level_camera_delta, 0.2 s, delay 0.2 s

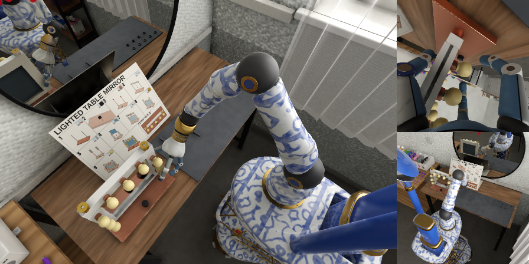R -137 814 302, -44 67 -60, 81 0 -59, 87, tips 0 -66 147, 38 22 147, -38 22 147. Base. Camera 905, 0 86 51, 100 0 0

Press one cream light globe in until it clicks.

R500500500500500500476t500499500i483490500m517490500 B500500500
